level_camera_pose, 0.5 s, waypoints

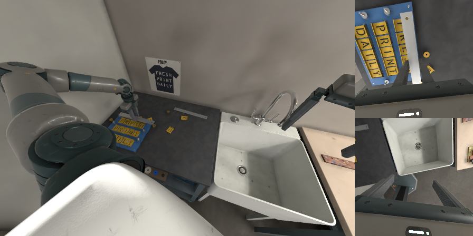R 392 290 182, 0 100 0, 78 0 -63, 128. L -299 634 569, 0 100 1, 31 -1 95, 31. Base. Head 39 48. Camera 706, 0 75 66, 100 0 0
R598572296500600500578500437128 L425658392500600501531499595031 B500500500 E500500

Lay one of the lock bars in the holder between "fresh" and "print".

L411660381500600500531500595020
